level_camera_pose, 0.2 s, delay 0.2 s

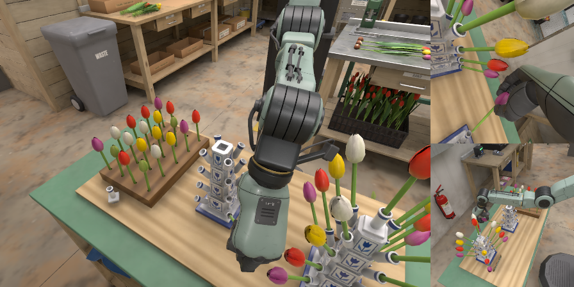R 54 434 227, -22 91 34, -7 33 -94, 22, tips 20 35 149, 31 76 150, 8 75 150, -13 50 71. Camera 1431, -1 66 76, 100 2 0
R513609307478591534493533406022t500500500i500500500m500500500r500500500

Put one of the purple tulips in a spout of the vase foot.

R514610307479591535493534406007t500504499i500499500m500498500
